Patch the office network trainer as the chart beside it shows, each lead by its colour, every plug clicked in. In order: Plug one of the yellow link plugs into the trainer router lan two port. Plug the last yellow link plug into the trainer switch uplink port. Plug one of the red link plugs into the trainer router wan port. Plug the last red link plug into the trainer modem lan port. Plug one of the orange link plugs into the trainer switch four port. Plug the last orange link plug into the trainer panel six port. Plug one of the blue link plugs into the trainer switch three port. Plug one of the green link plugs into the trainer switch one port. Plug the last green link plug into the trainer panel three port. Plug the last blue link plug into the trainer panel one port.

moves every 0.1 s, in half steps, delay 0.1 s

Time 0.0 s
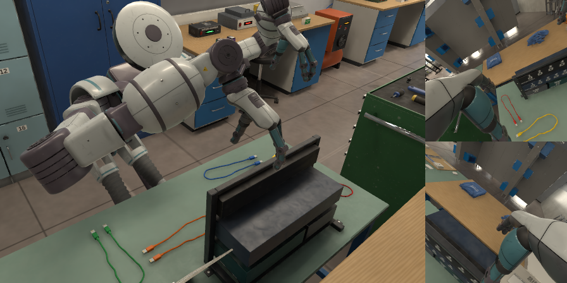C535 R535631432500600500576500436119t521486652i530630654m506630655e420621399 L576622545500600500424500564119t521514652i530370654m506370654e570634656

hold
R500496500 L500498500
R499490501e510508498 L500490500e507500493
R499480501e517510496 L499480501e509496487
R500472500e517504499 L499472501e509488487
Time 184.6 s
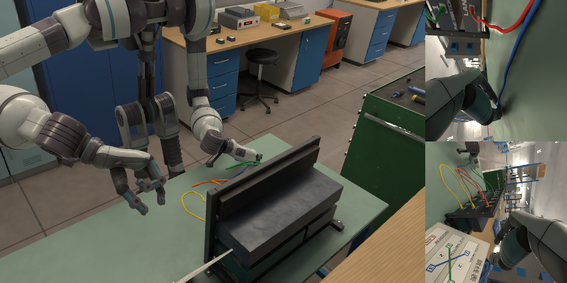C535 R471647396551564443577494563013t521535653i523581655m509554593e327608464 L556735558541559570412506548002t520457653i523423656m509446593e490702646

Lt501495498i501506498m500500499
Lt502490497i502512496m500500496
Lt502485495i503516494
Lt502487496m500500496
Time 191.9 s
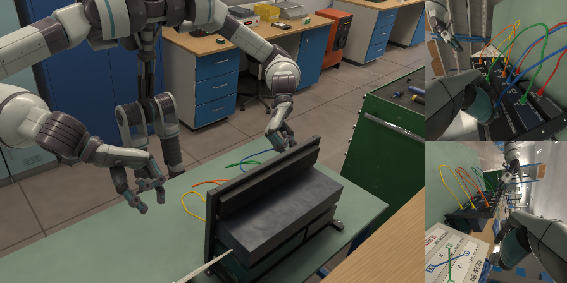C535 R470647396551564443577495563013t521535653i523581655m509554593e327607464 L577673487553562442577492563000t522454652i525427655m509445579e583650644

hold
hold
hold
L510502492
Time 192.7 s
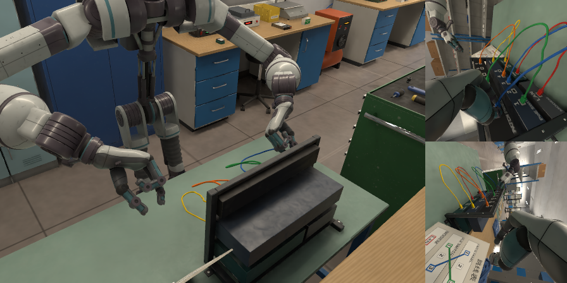C535 R471647396551564443577494563013t521535653i523581655m509554593e327608464 L577673488554561442577492563000t521455652i524427655m509445579e583650645

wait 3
Lt503480493i503521492
L499500502t501493498i501507498
Lt500501500i501500500
L496498502i500499500
L487490513t500501500
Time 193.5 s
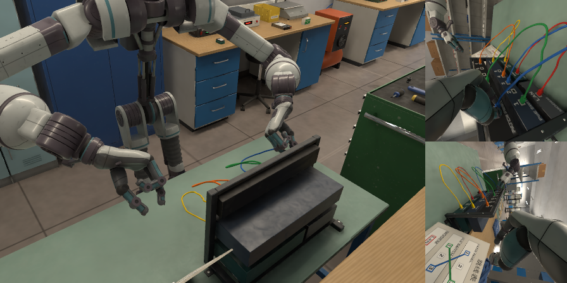C535 R471647396551564443577494563013t521535653i523581655m509554593e327608464 L577673488554561442577492563001t520456653i524425655m509445579e583650645

L478480529i500500499
L480464553497500501500t501502500i500498500
L494452569t501507500i499494500m500501503
L527450572498500503500t501508500m500500505e515430576
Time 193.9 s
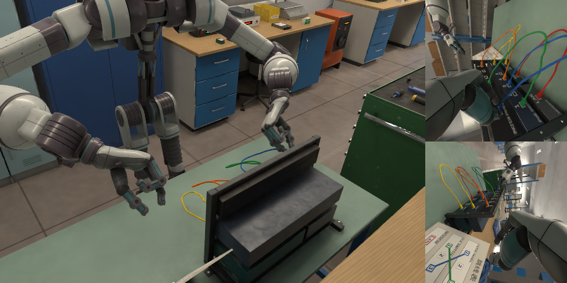C535 R471647395551564443577494563013t521535653i523581655m509554593e327608464 L573668496554561442577493564003t521458653i524423655m509445579e584644655

L563454563499500506500m500503507e518414576
L586462551498500508500m500501508e518406569
L598462542497500505500m500500506e515408558
L600470539499500506500m500499505e510422546
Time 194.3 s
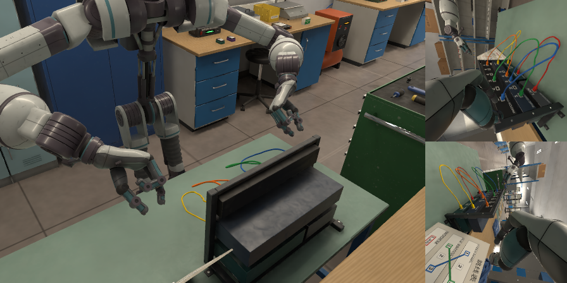C535 R471647396551564443577494563013t521535653i523581655m509554593e327607464 L586659508552562441577497564011t521464653i523418655m509447587e587626669

L601470537499500506500e505436538
L602468535497500505500m500500503
L602470535497500505500
L596474534499500506500m499499502
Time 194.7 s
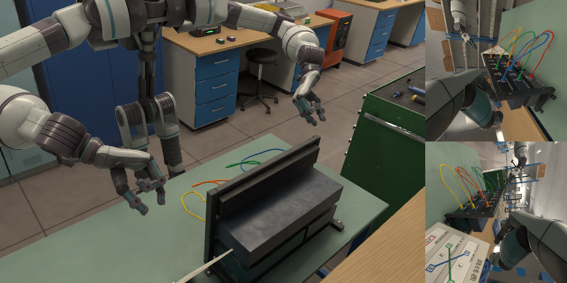C535 R471647396551564443577494563013t521535653i523581655m509554593e327607464 L607652516549563440577501563012t521465653i523418655m509446591e588615675

L589474530497500505500
L570480523498500503500
L548488517499500502500
L525492508
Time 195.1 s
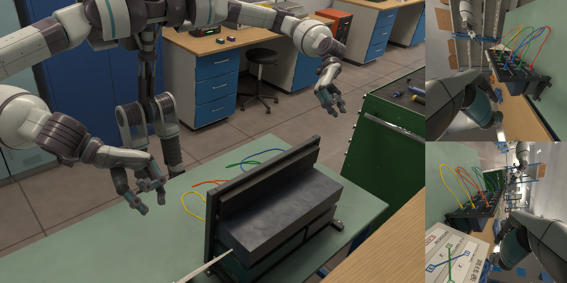C535 R471647396551564443577494563013t521535653i523581655m509554593e327608464 L623647521546564438578505563012t521465653i523418655m508445593e587613677

hold
hold
hold
hold
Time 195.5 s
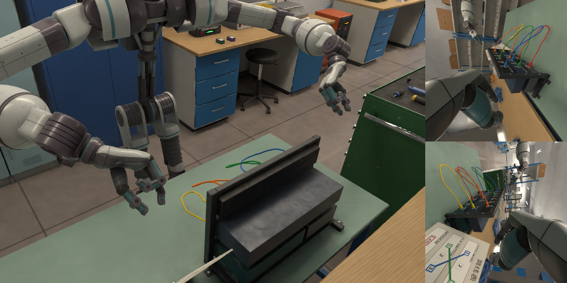C535 R471647396551564443577494563013t521535653i523581655m509554593e327608464 L625647522546564438578505563012t521465653i523418655m508445593e587613677

hold
hold
hold
hold
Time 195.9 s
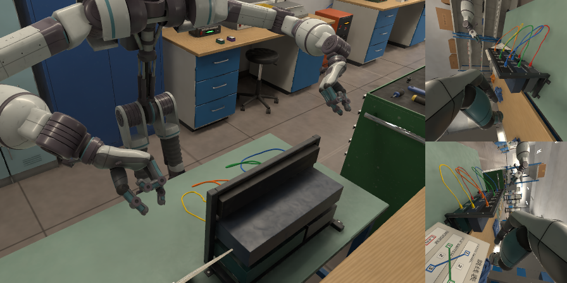C535 R471647396551564443577495563013t521535653i523581655m509554593e327608464 L625647522546564438577505563012t521465653i523418655m508445593e587613677

hold
hold
hold
hold
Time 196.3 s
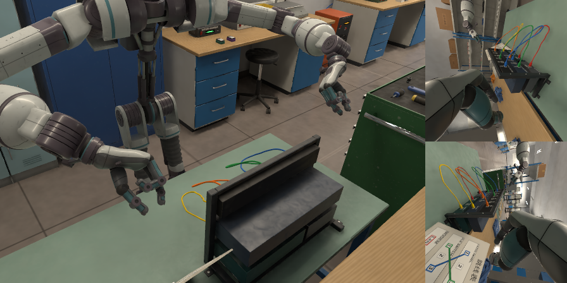C535 R471647396551564443577494563013t521535653i523581655m509554593e327608464 L625647522546564438577505563012t521465653i523418655m508445593e587613677

done
